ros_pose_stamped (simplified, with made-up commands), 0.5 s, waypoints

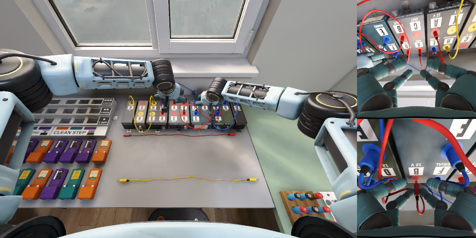R 649 -146 91, 51 2 -86, 0 100 2, 32, tips 19 -24 109, 19 24 109, -19 13 132, -19 -11 131. L 576 27 197, 47 -9 -88, 17 98 -1, 32, tips 19 24 109, 19 -24 109, -19 -16 131, -19 16 131. Base. Head 0 53. Camera 129 0 636, 60 0 -80, 0 -100 0
right_pose: {position: {x: 0.6489, y: -0.1465, z: 0.0907}, orientation: {x: 0.003, y: 0.965, z: 0.012, w: 0.263}}
right_gripper: {position: 0.0321}
right_thumb: {thumb_x: 0.0186, thumb_y: -0.0241, thumb_z: 0.1091}
right_index: {index_x: 0.0186, index_y: 0.0243, index_z: 0.1092}
right_middle: {middle_x: -0.0186, middle_y: 0.0126, middle_z: 0.1321}
right_ring: {ring_x: -0.0186, ring_y: -0.0112, ring_z: 0.1315}
left_pose: {position: {x: 0.5765, y: 0.0268, z: 0.1969}, orientation: {x: 0.083, y: 0.965, z: -0.028, w: 0.246}}
left_gripper: {position: 0.0319}
left_thumb: {thumb_x: 0.0186, thumb_y: 0.0240, thumb_z: 0.1092}
left_index: {index_x: 0.0186, index_y: -0.0241, index_z: 0.1090}
left_middle: {middle_x: -0.0186, middle_y: -0.0157, middle_z: 0.1311}
left_ring: {ring_x: -0.0186, ring_y: 0.0158, ring_z: 0.1311}
base: {forward: 0.0000, left: 0.0000, turn_left: 0.000}
head: {pan: 0.001, tilt: 0.925}

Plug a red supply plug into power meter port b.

right_pose: {position: {x: 0.6485, y: -0.1443, z: 0.0805}, orientation: {x: 0.004, y: 0.964, z: 0.016, w: 0.266}}
right_gripper: {position: 0.0317}
right_thumb: {thumb_x: 0.0186, thumb_y: -0.0242, thumb_z: 0.1093}
right_index: {index_x: 0.0186, index_y: 0.0238, index_z: 0.1093}
right_middle: {middle_x: -0.0206, middle_y: 0.0015, middle_z: 0.1280}
right_ring: {ring_x: -0.0186, ring_y: -0.0004, ring_z: 0.1274}
left_pose: {position: {x: 0.5766, y: 0.0270, z: 0.1968}, orientation: {x: 0.083, y: 0.965, z: -0.027, w: 0.247}}
left_gripper: {position: 0.0320}
left_index: {index_x: 0.0186, index_y: -0.0243, index_z: 0.1091}
left_middle: {middle_x: -0.0186, middle_y: -0.0155, middle_z: 0.1307}
left_ring: {ring_x: -0.0186, ring_y: 0.0160, ring_z: 0.1305}
base: {forward: 0.0001, left: 0.0000, turn_left: 0.000}
